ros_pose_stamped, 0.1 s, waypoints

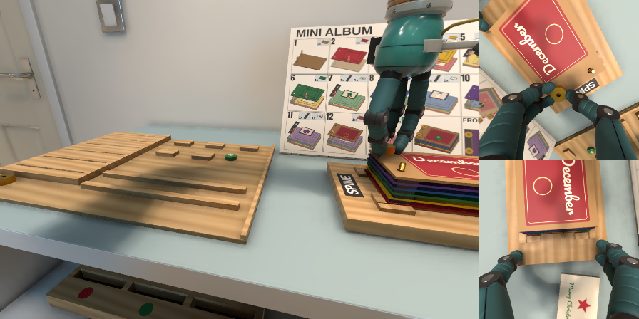R 554 -150 896, -7 37 -93, 97 26 3, 114, tips 0 -66 145, 12 65 147, -12 66 147. L 537 17 933, 2 -1 -100, -92 40 -2, 14, tips 0 17 145, 12 -14 146, -12 -14 146. Base. Head 30 21. Camera 184 46 1019, 81 47 -36, 50 -87 0
right_pose: {position: {x: 0.5536, y: -0.1496, z: 0.8957}, orientation: {x: -0.596, y: -0.780, z: -0.129, w: 0.141}}
right_gripper: {position: 0.1142}
right_thumb: {thumb_x: 0.0000, thumb_y: -0.0662, thumb_z: 0.1452}
right_index: {index_x: 0.0115, index_y: 0.0647, index_z: 0.1468}
right_middle: {middle_x: -0.0115, middle_y: 0.0655, middle_z: 0.1465}
left_pose: {position: {x: 0.5367, y: 0.0166, z: 0.9329}, orientation: {x: -0.548, y: 0.836, z: -0.010, w: 0.004}}
left_gripper: {position: 0.0142}
left_thumb: {thumb_x: 0.0000, thumb_y: 0.0174, thumb_z: 0.1453}
left_index: {index_x: 0.0115, index_y: -0.0142, index_z: 0.1464}
left_middle: {middle_x: -0.0115, middle_y: -0.0137, middle_z: 0.1461}
base: {forward: 0.0000, left: 0.0000, turn_left: 0.000}
head: {pan: 0.523, tilt: 0.365}

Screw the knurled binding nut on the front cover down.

right_pose: {position: {x: 0.5532, y: -0.1500, z: 0.8913}, orientation: {x: -0.595, y: -0.783, z: -0.127, w: 0.132}}
right_gripper: {position: 0.1124}
right_thumb: {thumb_x: 0.0000, thumb_y: -0.0647, thumb_z: 0.1460}
right_index: {index_x: 0.0115, index_y: 0.0665, index_z: 0.1468}
right_middle: {middle_x: -0.0115, middle_y: 0.0653, middle_z: 0.1466}
left_pose: {position: {x: 0.5376, y: 0.0160, z: 0.9332}, orientation: {x: -0.432, y: 0.902, z: -0.010, w: 0.005}}
left_gripper: {position: 0.0002}
left_thumb: {thumb_x: 0.0000, thumb_y: 0.0123, thumb_z: 0.1436}
left_index: {index_x: 0.0115, index_y: -0.0101, index_z: 0.1450}
left_middle: {middle_x: -0.0115, middle_y: -0.0099, middle_z: 0.1448}
base: {forward: -0.0003, left: 0.0000, turn_left: -0.001}
head: {pan: 0.524, tilt: 0.364}
